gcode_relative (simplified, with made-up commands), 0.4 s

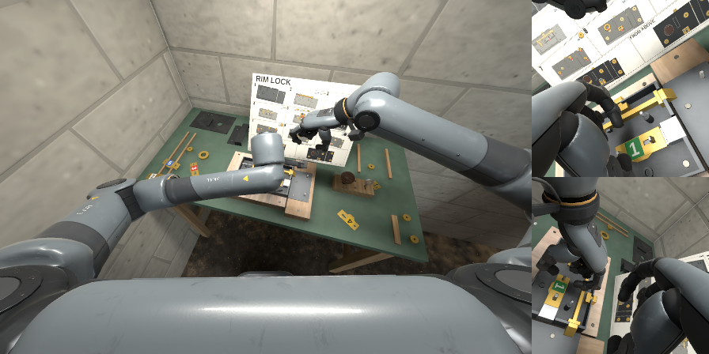R 505 -138 1044, 2 1 -100, 51 86 2, 26, tips 17 17 108, 27 75 109, 6 44 75, -13 40 66. L 466 -27 941, -15 4 -99, -98 9 15, 18, tips 18 -22 108, 26 -70 109, 6 -44 75, -13 -41 66. Base. Camera 120 -1 1453, 55 -1 -84, -1 -100 0

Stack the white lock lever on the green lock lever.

T2 G91 G1 X-1.0 Y-0.9 Z-0.4 A-0.2 B0.1 C-0.5 S18.2
